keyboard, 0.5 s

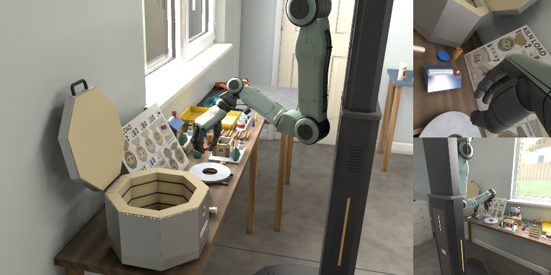R 4 692 1594, -11 99 2, -84 -8 -54, 23, tips 19 35 149, 31 77 150, 8 77 150, -13 49 79. Base. Camera 846, 0 38 93, 100 -1 0

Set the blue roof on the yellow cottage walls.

> a15 f24 s53 i1 q20 j2
